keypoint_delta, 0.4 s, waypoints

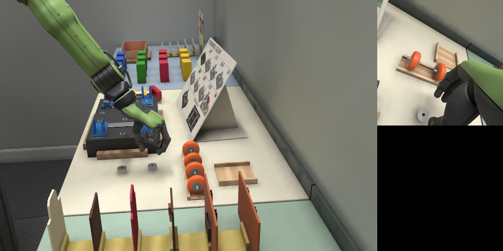R -117 497 1011, -3 100 -2, 98 2 -21, 34, tips 15 22 124, 24 71 125, 6 71 125, -10 40 66. Base. Camera 566, -1 39 92, 100 3 0

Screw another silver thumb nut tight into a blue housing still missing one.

R497553501510500503501498506t500500500i500500500m500499500r500500500 B500500500
